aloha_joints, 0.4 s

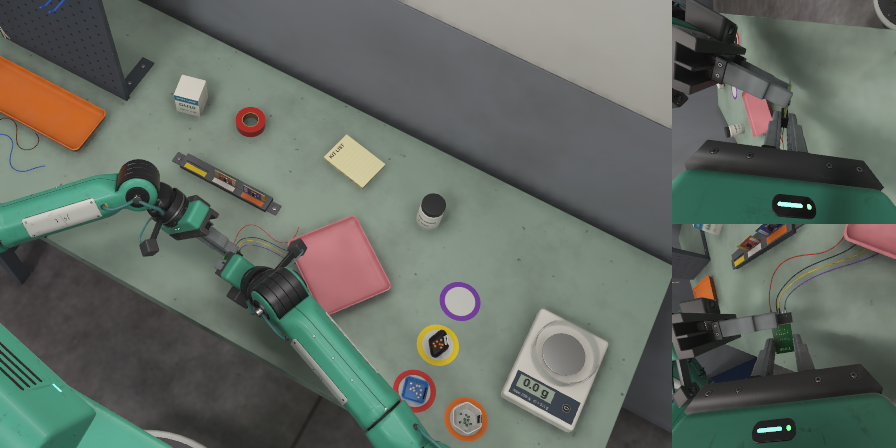R joints 46 34 -70 113 -125 54 69, 505 19 73, 21 64 -74, 9 -76 -64, 27. L joints 31 33 -45 104 -103 61 -132, 540 42 74, 9 -77 -63, -8 63 -77, 10. Torso joints 724. Camera 64 -340 1494, 40 15 -91, 48 -88 6
[0.533, 0.579, -0.787, 1.823, -1.800, 1.071, -2.301, 0.09, 0.798, 0.591, -1.227, 1.970, -2.174, 0.940, 1.208, 0.25, 0.724]

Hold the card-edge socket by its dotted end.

[0.532, 0.579, -0.787, 1.824, -1.801, 1.071, -2.300, 0.00, 0.786, 0.599, -1.227, 1.994, -2.193, 0.944, 1.224, 0.01, 0.724]
